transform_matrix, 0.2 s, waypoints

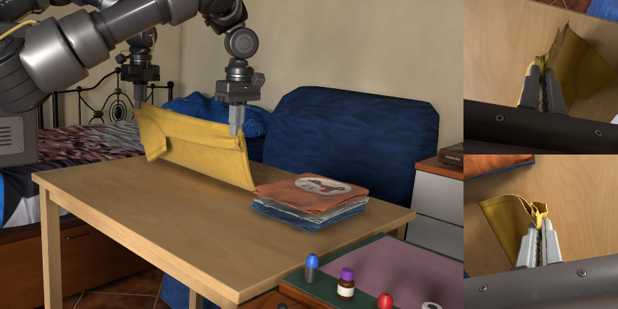R 583 -253 962, 0 0 -100, -100 -4 0, 5. L 566 168 963, 0 0 -100, 100 4 0, 6. Base. Camera -205 -1117 1193, 65 72 -24, 75 -66 5
right matrix: 0.039 -0.999 -0.003 0.583 -0.999 -0.039 0.000 -0.253 0.000 0.003 -1.000 0.962; gripper: 0.005
left matrix: -0.041 0.999 -0.001 0.566 0.999 0.041 -0.003 0.168 -0.003 -0.001 -1.000 0.963; gripper: 0.006
base: 0.000 0.000 0.000

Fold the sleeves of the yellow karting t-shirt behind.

right matrix: 0.039 -0.999 0.000 0.598 -0.999 -0.039 -0.003 -0.254 0.003 0.000 -1.000 0.977; gripper: 0.007
left matrix: -0.042 0.999 0.001 0.582 0.999 0.042 0.000 0.168 0.000 0.001 -1.000 0.979; gripper: 0.007
